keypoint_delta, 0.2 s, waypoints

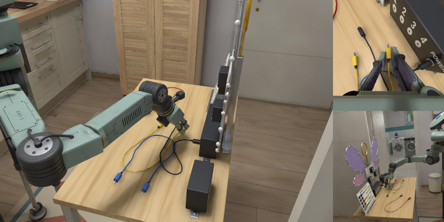R 59 626 835, 40 83 40, 71 0 -71, 13. Base. Camera 675, 0 55 83, 100 -1 0

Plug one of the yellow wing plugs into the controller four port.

R492493510530500471505500484 B500500500
